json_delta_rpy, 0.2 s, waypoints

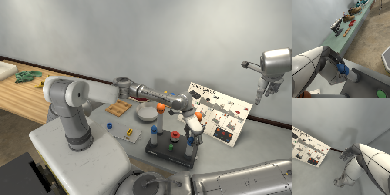R 722 -293 518, 0 0 -100, 100 -8 0, 69, tips 12 8 134, 26 93 135, 7 94 135, -11 43 71. L 579 -91 197, 0 0 -100, 23 97 0, 30, tips 15 -27 134, 27 -73 135, 6 -74 135, -11 -47 60. Base. Camera -64 -377 993, 58 55 -60, 69 -73 -1

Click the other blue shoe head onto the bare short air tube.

{"right": {"position": {"x": -0.7, "y": 0.2, "z": 0.6}, "thumb": {"thumb_x": 0.3, "thumb_y": 0.0, "thumb_z": 0.0}, "index": {"index_x": 0.0, "index_y": 0.2, "index_z": 0.0}, "middle": {"middle_x": -0.1, "middle_y": -0.3, "middle_z": 0.0}, "ring": {"ring_x": 0.0, "ring_y": -0.2, "ring_z": -0.2}}, "left": {"position": {"x": -0.2, "y": 0.4, "z": -0.2}, "rotation": {"roll": 0.1, "pitch": -0.1, "yaw": 0.0}, "grip": 0.30, "thumb": {"thumb_x": 0.0, "thumb_y": 0.0, "thumb_z": -1.0}, "index": {"index_x": -0.2, "index_y": -0.7, "index_z": 0.4}, "middle": {"middle_x": 0.1, "middle_y": -0.5, "middle_z": 0.2}, "ring": {"ring_x": 0.0, "ring_y": -0.1, "ring_z": 0.0}}, "base": {"forward": -0.1, "left": 0.1, "turn_left": 0.0}}
